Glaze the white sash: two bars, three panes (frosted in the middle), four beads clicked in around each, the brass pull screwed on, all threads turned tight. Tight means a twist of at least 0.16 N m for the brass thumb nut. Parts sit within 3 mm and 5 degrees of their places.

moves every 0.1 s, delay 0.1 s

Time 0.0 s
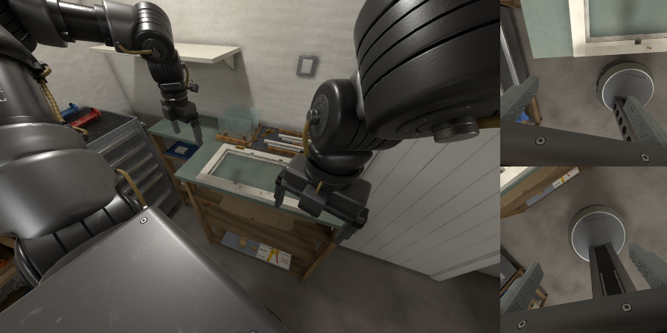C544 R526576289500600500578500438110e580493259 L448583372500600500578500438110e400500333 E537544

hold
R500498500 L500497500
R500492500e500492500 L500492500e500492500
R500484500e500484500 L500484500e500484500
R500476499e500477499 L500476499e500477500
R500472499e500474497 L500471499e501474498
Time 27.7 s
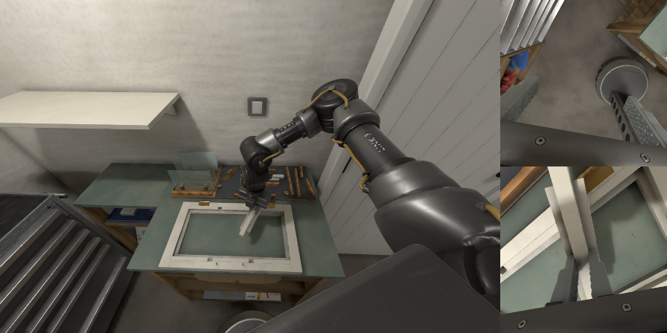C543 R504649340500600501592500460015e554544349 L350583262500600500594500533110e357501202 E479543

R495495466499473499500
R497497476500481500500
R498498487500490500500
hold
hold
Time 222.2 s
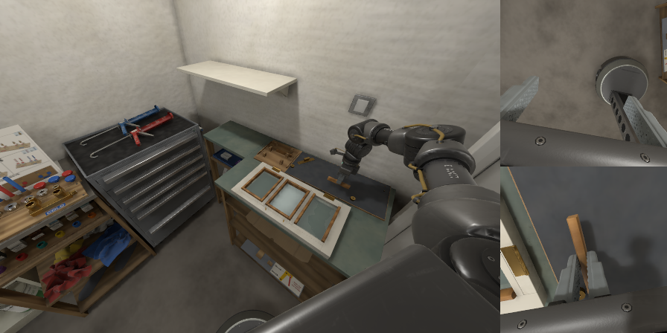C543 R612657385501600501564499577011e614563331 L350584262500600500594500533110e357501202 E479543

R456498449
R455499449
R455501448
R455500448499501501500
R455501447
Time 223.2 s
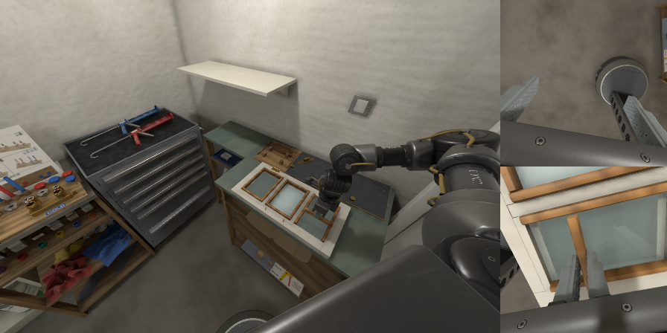C543 R568656337500600501564499576011e623562323 L350585263500600500594500533110e357501202 E479543

R482501478
R491501489499500500500
hold
R500500500
hold
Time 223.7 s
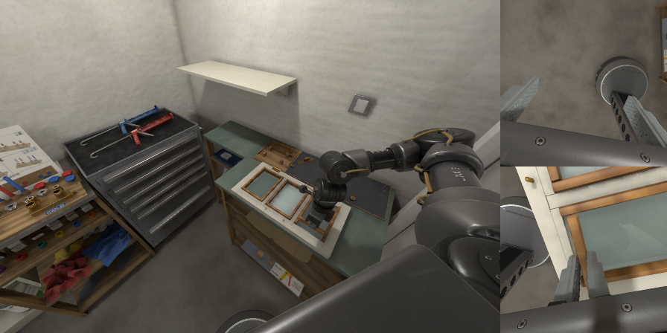C543 R561656329500600500565500576011e617564328 L350584263500600500594500533110e357501202 E479543

R500500500
R498504497501500502500
R497509495503500504500
R497510495503500504500
R498508496502500503500
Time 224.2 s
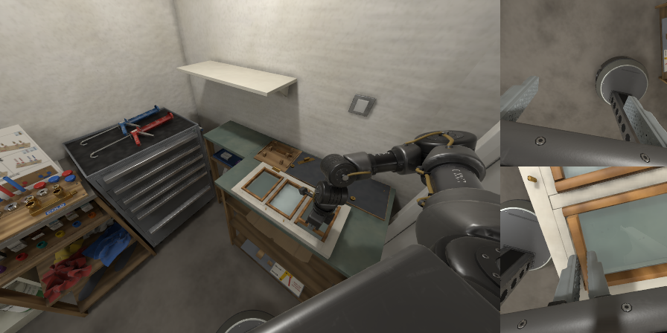C543 R561658328497600502565500576011e618565327 L350584263500600500594500533110e357501202 E479543

R499504497
R501502497
R501504498499500498500
R500507498497500496500
R499509499497500496500
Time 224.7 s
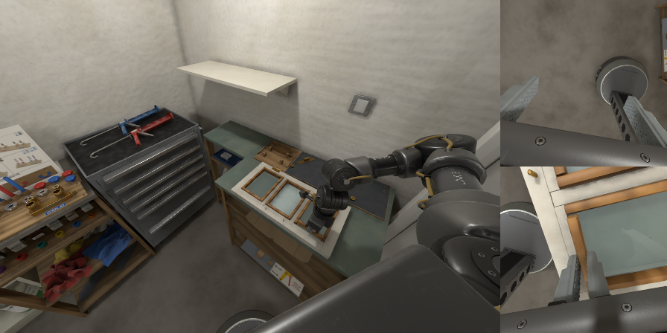C543 R560660327497600503565500576011e619567326 L350584263500600500594500533110e357501202 E479543

R498510499
R499512499499500499500
R500513499
R500511499
R500511499
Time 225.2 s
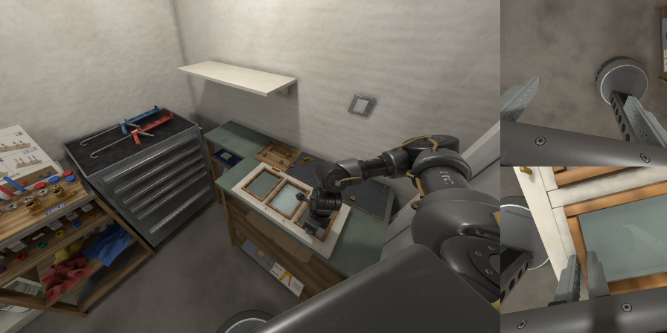C543 R560664328500600501565499576011e615570330 L350585263500600500594500533110e357501203 E479543

hold
hold
hold
R500504499
R500500499
R500498499
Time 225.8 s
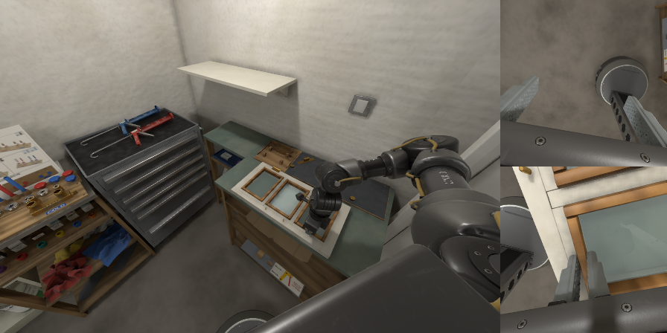C543 R560664327500600501565500576011e615570330 L351585263500600500594500533110e357501203 E479543

hold
hold
hold
hold
R500498499500500500511
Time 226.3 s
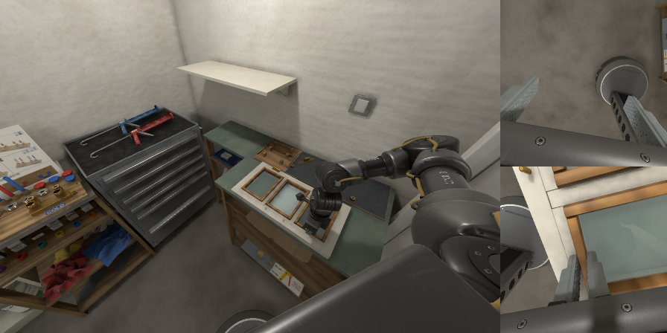C543 R560664327500600500565500576011e615570329 L350584263500600500594500533110e357501202 E479543

hold
hold
hold
R499494501500499500500
R496482502500498500500
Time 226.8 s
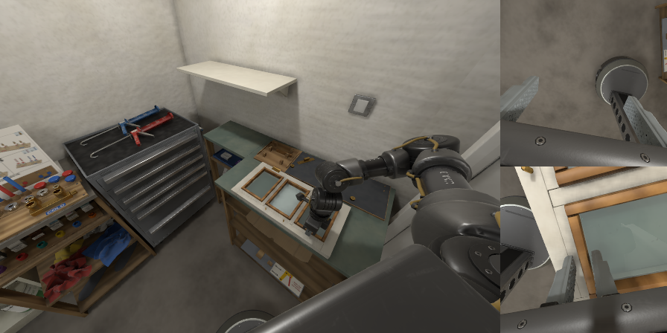C543 R560663327500600500565500576022e615569329 L350584263500600500594500533110e357501202 E479543

R488469504500492500500e490477511
R477462507500484500500e475462521
R467459510500477500500e465456526
R463460512500474499500e461455524
R463460512500473499500e461458519
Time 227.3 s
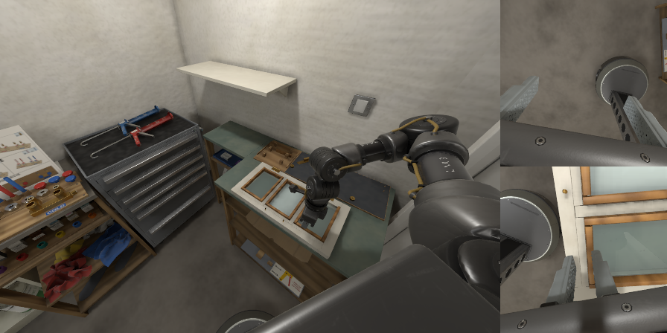C543 R552649329499600500549500587022e607557336 L350584263500600500594500533110e357501202 E479543

R464461512500474500500e462462513
R469465510500477500500e467464508
R476474507500483500500e475470505
R485483505500489500500
R493493502
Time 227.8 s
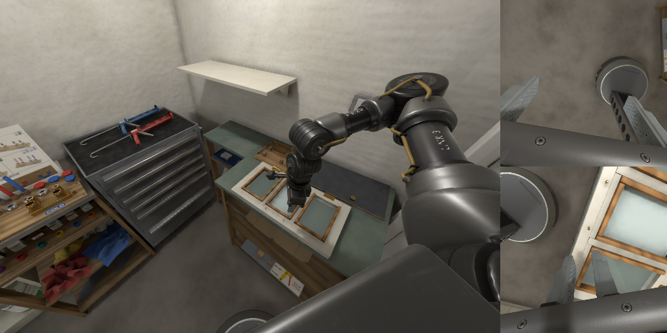C543 R535631335500600501508499600022e589536343 L350584263500600500594500533110e357501202 E479543

hold
hold
hold
hold
L499500499
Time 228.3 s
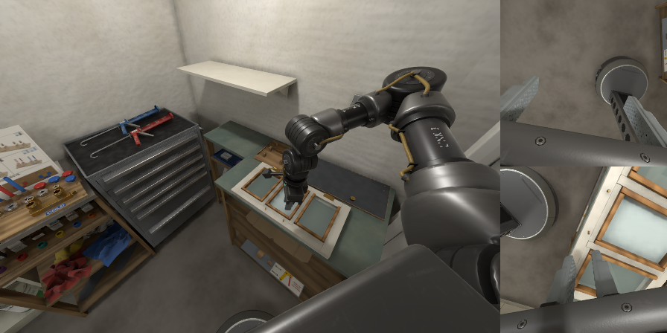C543 R534630336500600500506500600022e589536343 L350585262500600500594500533110e357501202 E479543

L498501497
L497502495501501499500
L497504493502502499500
L496506490502503498500e497509485
L495508487503503498500e498510483
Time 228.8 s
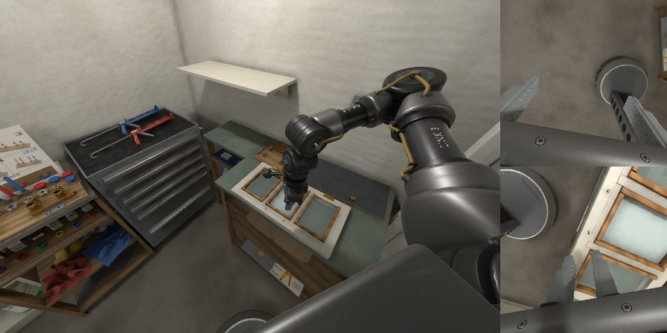C543 R534630335500600500506500600022e589536343 L349585261501600501595499532110e356503199 E479543

L494510486503504497500e497513480
L495513486504506497500e495518478
L497516485504507496500e494521477
L499519486505508496500e493525477
L501523488506509495500e493529478
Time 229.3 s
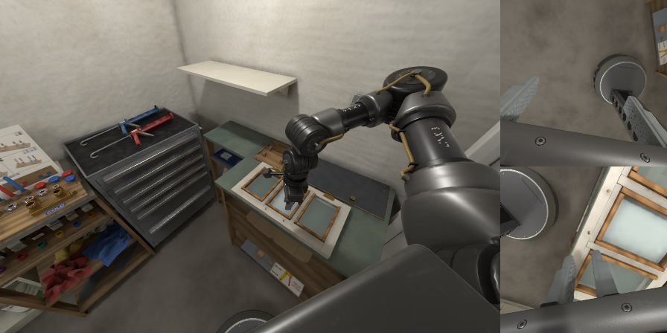C543 R534630336500600500506500600022e589536343 L347591254507600507597492524110e354510189 E479543

L504526490506512495500e492533480
L508529494507514494500e492536483
L512530498508516494500e492537486
L516532503508517494500e491540490
L519532509509520495500e490542497
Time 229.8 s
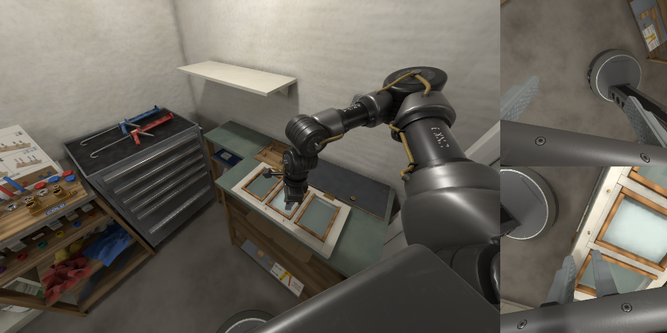C543 R534630336500600500506500600022e589536343 L350604250519597516598480501110e350527180 E479543

L523533514509522495500e489544504
L528532520510525495500e488544510
L532529524511527496500e488543516
L534525528512529498500e489539522
L535522530512530499500e490535527
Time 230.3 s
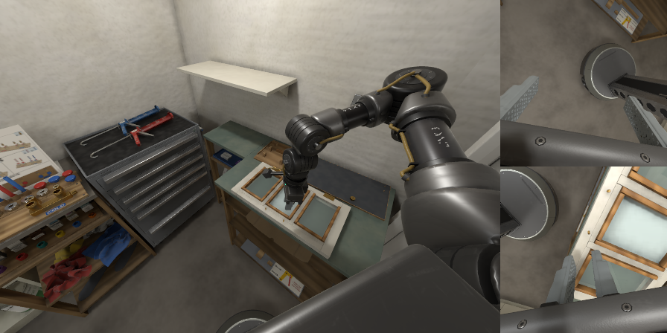C543 R534630336500600500506500600022e589536343 L362620257535591520588475460110e345548183 E479543

L537519531512532500500e490530534
L536514532512533502500e491521540
L534510531512534504500e493515543
L533507530512534505500e494508546
L530504527511534506500e496501547
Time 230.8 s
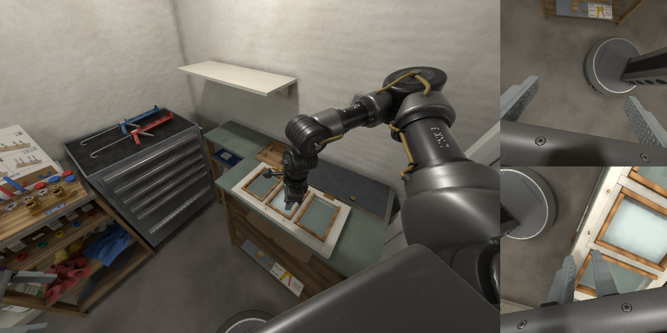C543 R534630336500600500506500600022e589536343 L380628272545588516552489416110e341561201 E479543

L526501525511534508500e498496547
L521499522510534509500e500490546
L516497519509533510500e502484543
L511495517507531511500e505478542
L506494515506529512500e506475539
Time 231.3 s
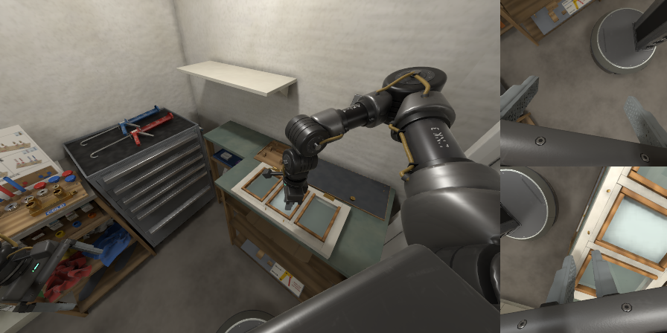C543 R534630336500600500506500600022e589536343 L392629284540591507497509400110e340559223 E479543

L502493513505527512500e507472535
L498493509505525512500e507472527
L495490509504524512500e508470525
L492491507503522512500e510471523
L490491506502519511500e510472518
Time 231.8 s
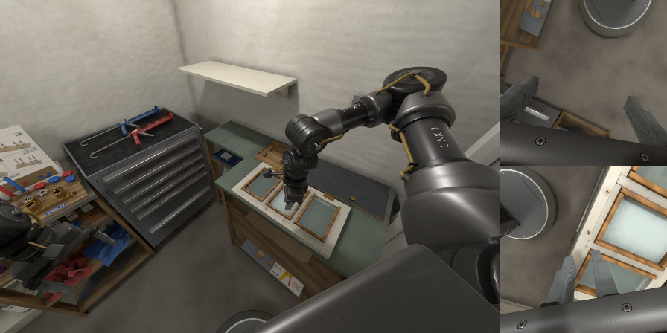C543 R534630336500600500506500600022e589536343 L393626290522598501449513415110e344545240 E479543

L489490506501516510500e510475516
L489491504501513509500e510478513
L490491503500511508500e508480510
L492492502500509507500e507481507
L494494502500507505500e505487505
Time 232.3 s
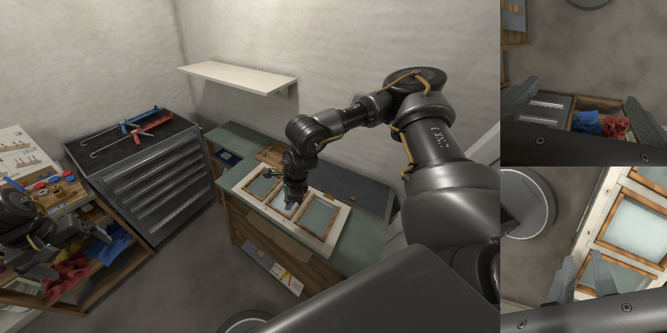C543 R534630336500600500506500600022e589536343 L388621293506600500427504432110e349533247 E479543

L495496501500504504500e504492504
L497498500500502502500e502494501
L499499500e500499500
hold
hold
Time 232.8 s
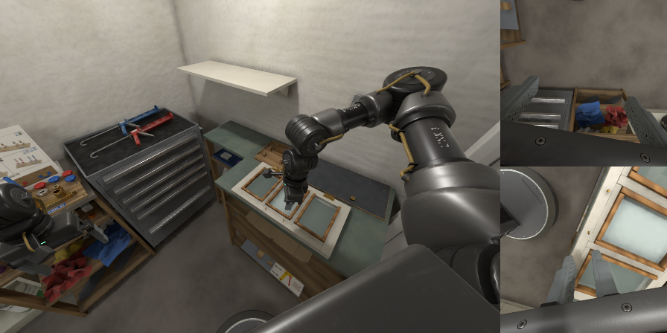C543 R534630336500600500506500600022e589536343 L386619293500600500422500437110e351529248 E479543

hold
hold
B507500493
B521500479
B537499463
R500503506 L500502508 B549498450
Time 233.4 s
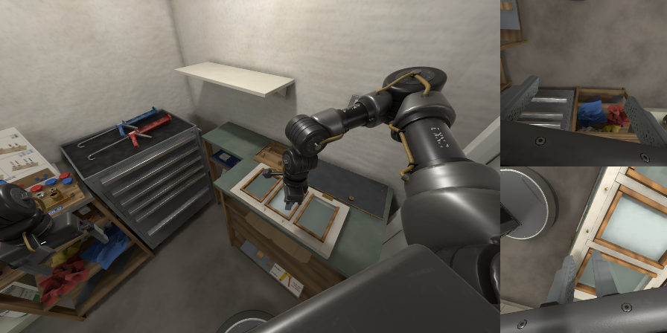C543 R534629336500600501506499600022e589536345 L386619294500600501422500437110e350529251 E479543

L500503509499501500500 B555497445
R502502504499500500500 L501501505 B553497448
L502499500 B542498459
R502497495 B527499475
L501497491 B511500490
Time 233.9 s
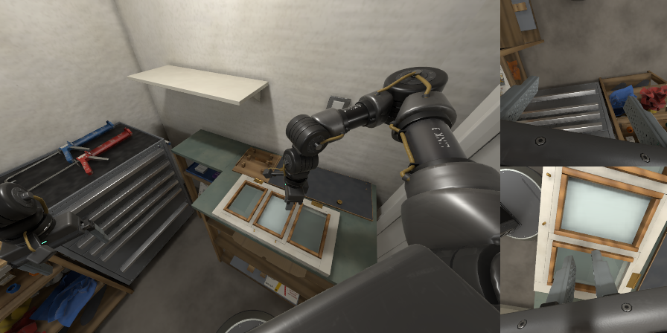C544 R535630334500600499507501600022e590536339 L386620293500600499422500438110e351529246 E479543

R499496491 L500497489 B501500495
R499497493 B498500490
B499500482
B500500475
L501502507 B501500468
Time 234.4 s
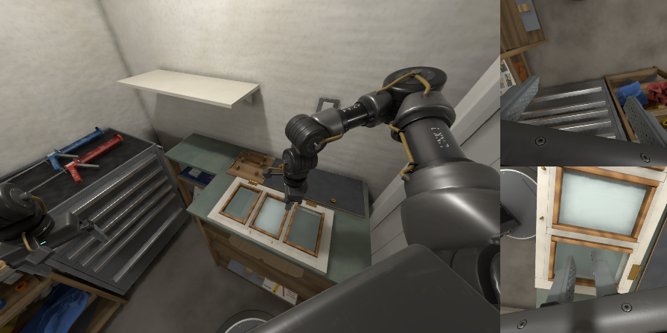C543 R534629336500600501506499600022e589536345 L386619294500600501422501438110e351529251 E479543

R502501502 B501500461
L501499499 B500500455
B499500450
B499500445
B500500439
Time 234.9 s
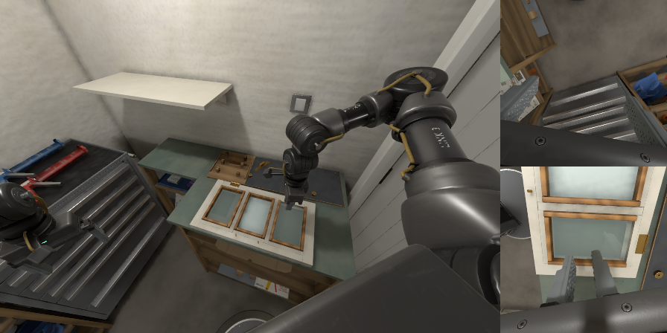C543 R534630336500600500506500600022e589536343 L386619294500600500422500438110e351529249 E479543

B501500433
B500500428
B500500425
R502499498 L502499499 B500500422
B500500420
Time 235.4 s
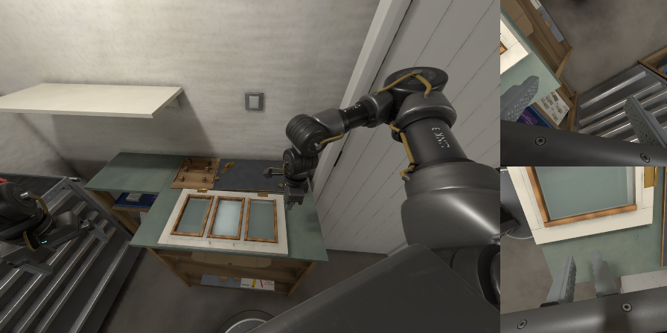C543 R534630335500600500506500600022e593536340 L386619294500600500422500438110e352529253 E479543

B500500415
B500500414
B500500413
B500500411
R501500499 B500500412
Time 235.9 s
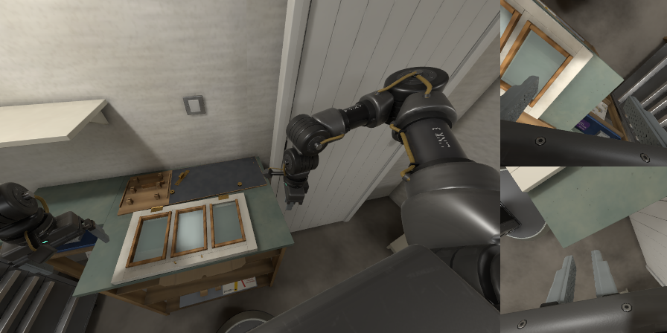C543 R535630335500600500506500600022e590536342 L386620294500600500422500438110e351529249 E479543

B500500411
B500500413
B500500412
B500500415
B500500416
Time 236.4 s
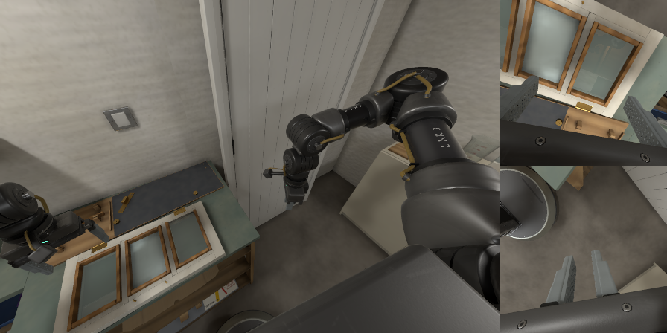C543 R535630335500600500506500600022e589536342 L386620294500600500422500438110e351529249 E479543

B500500420
B500500423
B500500427
B500500432
B500500437
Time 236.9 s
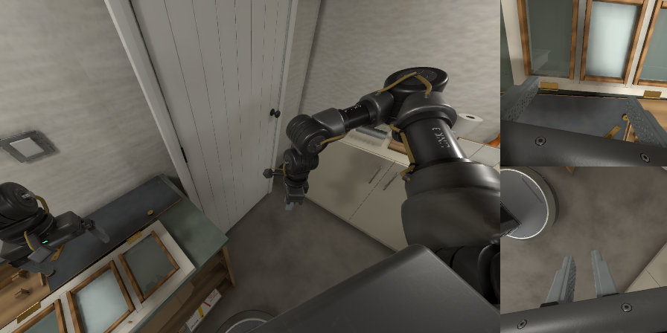C543 R534630335500600500506500600022e589536342 L386619294500600500422500438110e351529249 E479543

B500500442
B500500448
L499500499 B500500453
R499500500 B500500459
B500500465
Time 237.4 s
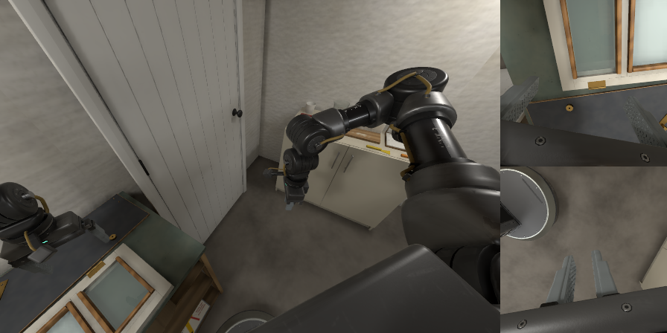C543 R534630335500600500506500600022e589536342 L386619294500600500422500438110e351529249 E479543

L500500499 B500500473
B500500480
R499499499 L499500499 B500500486
R498499500 L499500498
hold
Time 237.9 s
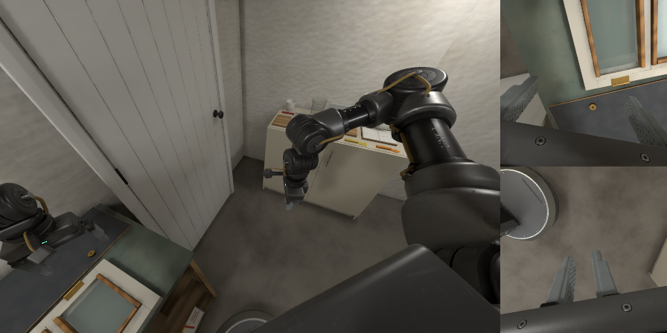C543 R534630335500600500506500600022e589536342 L386619294500600500422500438110e351529249 E479543

R499500500 L499500499
hold
hold
hold
E504500
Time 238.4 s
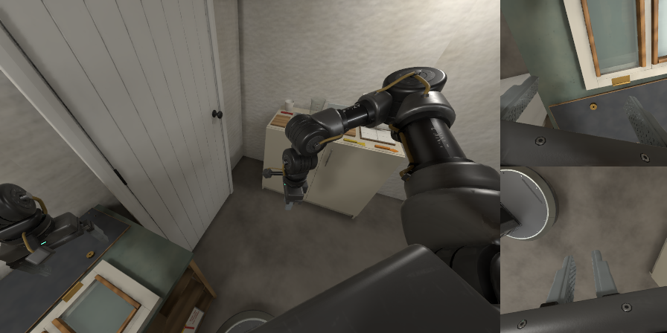C543 R534630336500600500506500600022e589536343 L386620293500600500422500438110e351529248 E479543

E522500
E553500
E588500
E617500
E632500
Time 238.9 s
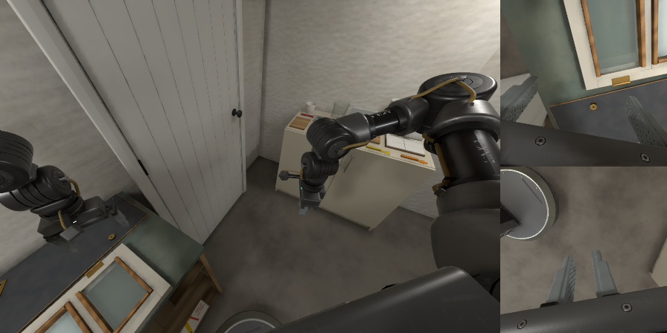C543 R551630328500600500523500597022e606536326 L398620311500600500412500452110e356529272 E489543

E631500
E614500
E583500
hold
hold
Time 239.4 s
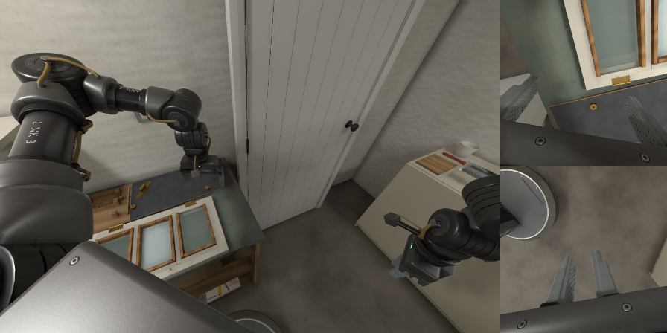C543 R599630278500600500575500566022e643536244 L465620354500600500401500512110e408529347 E524543

hold
hold
hold
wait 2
R500502500 L500502500
R500508500e500508500 L500508500e500508500
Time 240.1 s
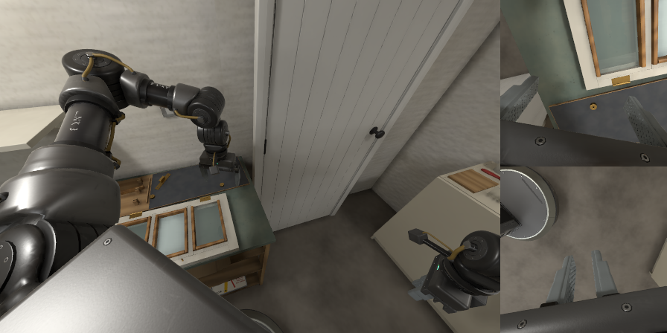C543 R603630270500600500580500560022e643536233 L474620356500600500402500519110e417529353 E529543

R500516500e500516500 L500516500e500517500
R500524500e500524500 L500524500e500524500
R500527500e500527501 L500527500e500526501
R500527500e500526501 L500527500e501525501
R500524500e500524500 L500524500e500523500
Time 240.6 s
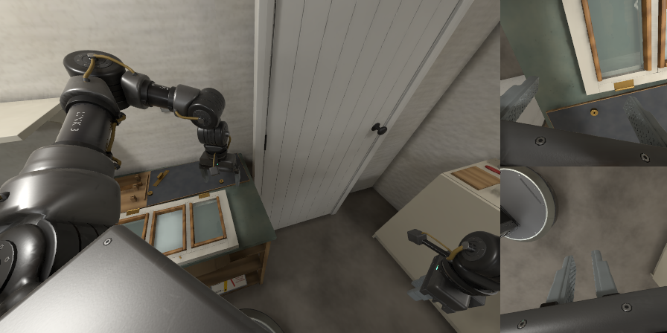C543 R602631270500600500580500560022e644537233 L474621356500600500402500519110e417530354 E529543

R500518500e500519499 L500518500e499520499
R500510500e500512498 L500510499e499514499
R500503500 Le499505499
hold
hold
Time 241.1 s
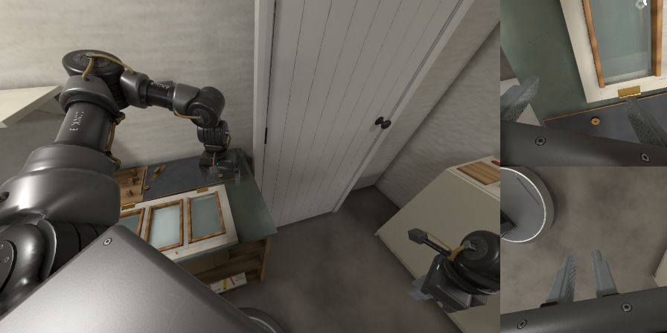C543 R603630270500600500580500560022e643536233 L474619356500600500402500519110e417529353 E529543

L500501500
hold
L496500502500500500460
L486496505500500500460
L472494509500501500460
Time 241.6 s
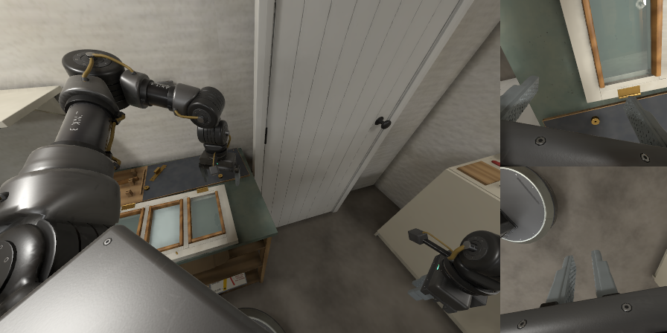C543 R602630270500600500580500560022e643536233 L474620356500600500402500519106e417530353 E529543

L456498514498505500460
L444504516496509501460
L440511515494514502460e462512483
L442515513493517503470
L444516512493518503500
